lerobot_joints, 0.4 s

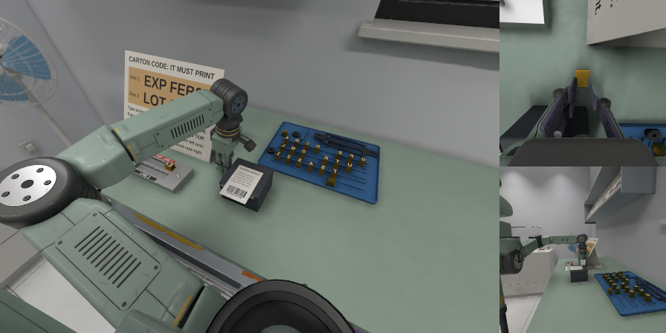R joints -86 101 85 111 84 93 69, 626 259 847, 1 12 -99, 100 -7 0, 25. Torso joints 589. Base. Head 21 46. Camera 231 28 1319, 64 24 -73, 35 -94 0
{"j1.pos": -86.5, "j2.pos": 101.3, "j3.pos": 85.1, "j4.pos": 110.9, "j5.pos": 84.2, "j6.pos": 92.8, "j7.pos": 69.3, "grip.pos": 21, "t1.pos": 589.0, "forward.pos": 0.0, "left.pos": 0.0, "turn_left.pos": 0.0, "pan.pos": 20.6, "tilt.pos": 46.5}

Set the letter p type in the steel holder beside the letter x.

{"j1.pos": -86.5, "j2.pos": 101.0, "j3.pos": 85.6, "j4.pos": 111.1, "j5.pos": 84.7, "j6.pos": 92.5, "j7.pos": 69.2, "grip.pos": 21, "t1.pos": 589.0, "forward.pos": 0.0, "left.pos": 0.1, "turn_left.pos": 0.0, "pan.pos": 20.6, "tilt.pos": 46.5}
